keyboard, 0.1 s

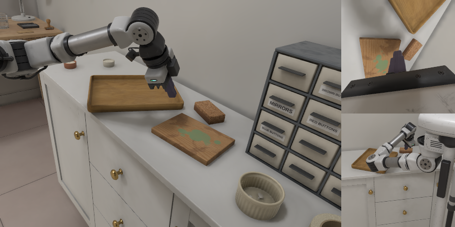R 31 319 682, 37 87 32, 21 -42 88, 0. Camera 427, 4 49 87, 100 -9 0

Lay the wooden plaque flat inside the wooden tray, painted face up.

> d22 f5 s2 i1 e1 j2
